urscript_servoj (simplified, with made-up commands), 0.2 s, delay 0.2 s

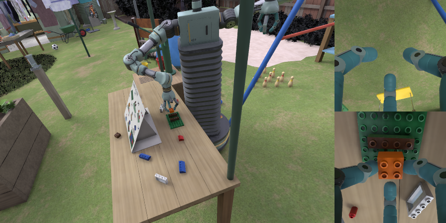R joints 61 53 -93 113 -144 86 -36, 396 -261 54, 2 0 -100, -23 -97 -1, 30, tips 0 -25 146, 22 13 147, -16 9 144. L joints 148 72 -115 125 -108 133 -148, 306 359 469, 0 0 -100, -88 -47 0, 40, tips 0 28 147, 24 -14 147, -24 -14 147. Torso joints 421. Base. Camera 1417 -140 802, -79 -12 -60, -2 99 -16
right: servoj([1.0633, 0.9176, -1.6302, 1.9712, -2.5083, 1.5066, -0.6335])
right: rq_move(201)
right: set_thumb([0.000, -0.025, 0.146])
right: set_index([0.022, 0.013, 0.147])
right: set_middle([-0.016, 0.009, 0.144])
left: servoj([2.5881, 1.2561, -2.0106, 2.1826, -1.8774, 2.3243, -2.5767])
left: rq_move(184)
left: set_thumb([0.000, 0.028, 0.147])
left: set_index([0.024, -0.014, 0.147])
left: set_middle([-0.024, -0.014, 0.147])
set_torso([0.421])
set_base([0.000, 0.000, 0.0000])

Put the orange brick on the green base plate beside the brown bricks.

right: servoj([1.0316, 0.9101, -1.6280, 1.9481, -2.5245, 1.4840, -0.6033])
right: rq_move(228)
right: set_thumb([0.000, -0.020, 0.145])
right: set_index([0.018, 0.008, 0.145])
left: set_index([0.025, -0.014, 0.148])
set_base([0.000, 0.000, -0.0001])
